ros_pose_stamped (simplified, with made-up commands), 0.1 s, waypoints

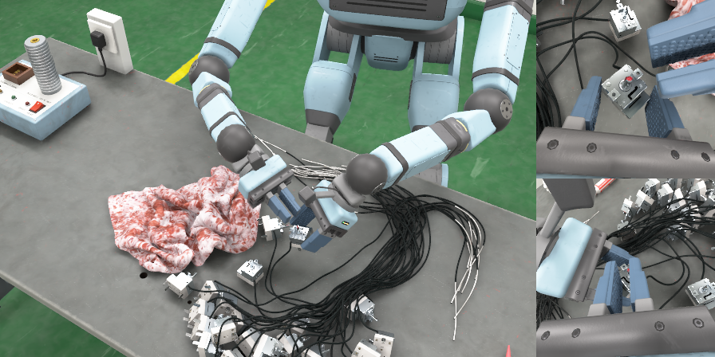R 798 -89 143, 53 75 -41, 77 -62 -15, 13. L 796 -58 86, 35 -59 -73, -83 -56 5, 53. Camera 1585 116 1041, -68 -21 -70, -26 97 -4
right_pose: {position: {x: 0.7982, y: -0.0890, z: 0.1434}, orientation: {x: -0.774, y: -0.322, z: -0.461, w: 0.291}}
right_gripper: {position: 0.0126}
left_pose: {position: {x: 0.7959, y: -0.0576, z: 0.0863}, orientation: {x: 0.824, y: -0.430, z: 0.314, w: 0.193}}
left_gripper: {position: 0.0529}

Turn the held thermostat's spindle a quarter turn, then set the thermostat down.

right_pose: {position: {x: 0.8000, y: -0.0896, z: 0.1439}, orientation: {x: -0.764, y: -0.339, z: -0.457, w: 0.306}}
left_pose: {position: {x: 0.7961, y: -0.0574, z: 0.0875}, orientation: {x: 0.816, y: -0.442, z: 0.311, w: 0.203}}
left_gripper: {position: 0.0430}
